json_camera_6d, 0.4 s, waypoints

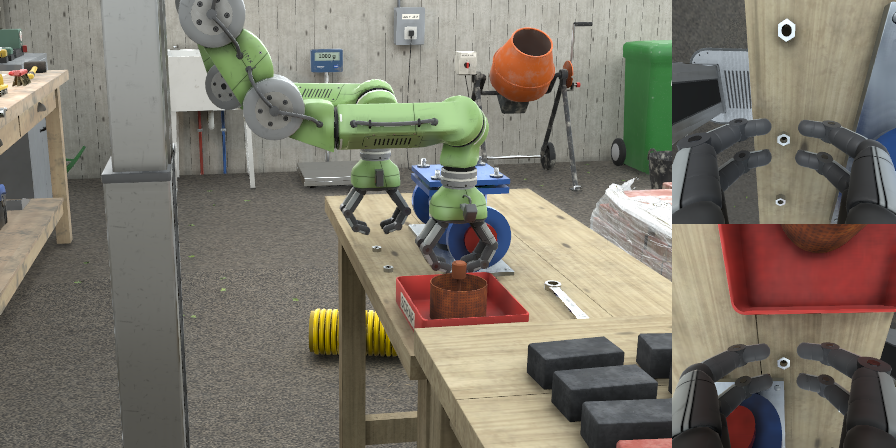R 205 79 1541, 0 96 27, -99 4 -14, 26, tips 18 -21 131, 18 21 131, -18 21 131, -18 -21 131. L 77 17 1770, 1 97 26, 99 -4 13, 26, tips 18 21 130, 18 -21 131, -18 -21 130, -18 20 130. Base. Camera 1315, -1 -96 -26
{"right": {"position": [0.205, 0.079, 1.541], "rotation": [0.142, 0.263, -0.954, -0.990, 0.042, -0.136], "gripper": 0.026, "thumb": [0.018, -0.021, 0.131], "index": [0.018, 0.021, 0.131], "middle": [-0.018, 0.021, 0.131], "ring": [-0.018, -0.021, 0.131]}, "left": {"position": [0.077, 0.017, 1.770], "rotation": [-0.141, -0.256, 0.956, 0.990, -0.043, 0.134], "gripper": 0.026, "thumb": [0.018, 0.021, 0.130], "index": [0.018, -0.021, 0.131], "middle": [-0.018, -0.021, 0.130], "ring": [-0.018, 0.020, 0.130]}, "base": [0.000, 0.000, 0.000]}

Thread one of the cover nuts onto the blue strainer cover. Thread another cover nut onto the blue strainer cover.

{"right": {"position": [0.205, 0.111, 1.549], "rotation": [0.145, 0.263, -0.954, -0.989, 0.045, -0.138], "gripper": 0.026, "thumb": [0.018, -0.019, 0.131], "index": [0.018, 0.019, 0.131], "middle": [-0.018, 0.020, 0.131], "ring": [-0.018, -0.019, 0.131]}, "left": {"position": [0.077, 0.049, 1.778], "rotation": [-0.132, -0.263, 0.956, 0.991, -0.045, 0.125], "gripper": 0.026, "thumb": [0.018, 0.020, 0.130], "index": [0.018, -0.019, 0.131], "middle": [-0.018, -0.020, 0.130], "ring": [-0.018, 0.019, 0.131]}, "base": [0.000, 0.000, 0.000]}
